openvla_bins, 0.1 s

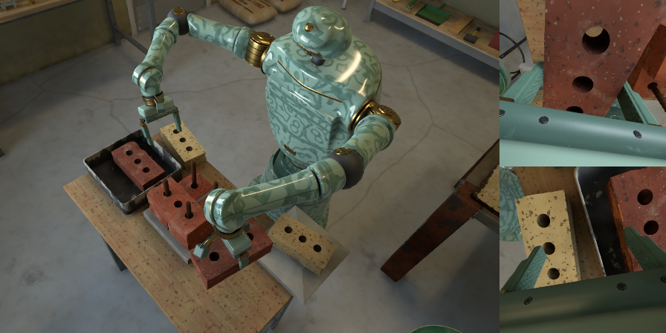R -299 -112 1223, 12 82 56, -76 44 -48, 106. L -44 206 885, 1 58 82, -55 -68 49, 92. Base. Camera 1762, 9 -62 -78

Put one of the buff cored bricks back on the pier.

138 121 134 115 136 123 252 127 120 124 126 136 139 189 128 128 128
